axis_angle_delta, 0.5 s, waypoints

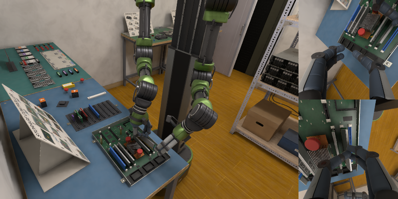R 444 182 61, -21 12 -97, -97 8 22, 0, tips 0 -1 141, 12 6 146, -12 6 146. L 490 318 111, 66 -33 -68, -75 -36 -56, 19, tips 0 19 146, 12 -17 147, -12 -17 147. Base. Camera 908 609 702, -62 -55 -57, -70 71 7

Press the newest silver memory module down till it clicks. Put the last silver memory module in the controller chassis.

right position: 0.0 0.0 0.0; thumb: 0.0 1.8 -1.2; index: 0.0 -1.9 -1.0; middle: 0.0 -1.7 -1.0
left position: -2.0 -1.6 -1.0; rotation: -0.79 0.19 0.59 33.5; gripper: 1.9; thumb: 0.0 0.0 0.0; index: 0.0 0.0 0.0; middle: 0.0 0.0 0.0
